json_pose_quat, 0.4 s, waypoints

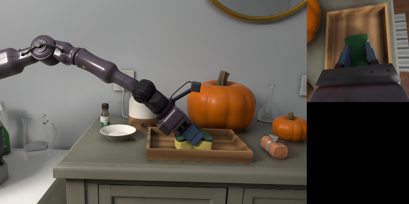R 697 -55 41, 75 8 -65, 10 -99 -1, 38. Camera 588 -704 264, -1 98 -20, 100 1 2
{"arm": {"position": [0.697, -0.055, 0.041], "rotation": [0.024, -0.907, -0.046, -0.417], "gripper": 0.038}}

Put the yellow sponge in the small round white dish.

{"arm": {"position": [0.707, -0.048, 0.038], "rotation": [0.023, -0.908, -0.046, -0.416], "gripper": 0.036}}
